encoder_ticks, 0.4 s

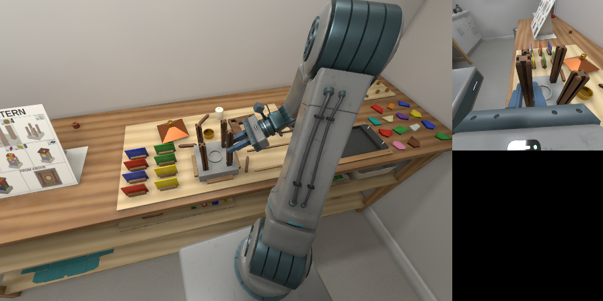R joints 36 25 5 127 52 75 -153, 408 -8 157, 6 88 -47, 100 -7 -1, 19. Torso joints 527. Camera -4 128 682, 59 -18 -78, -29 -96 0
2452,2336,2103,3494,2642,2904,303,19,527

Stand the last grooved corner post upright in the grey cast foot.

2454,2348,2103,3495,2643,2897,291,9,527
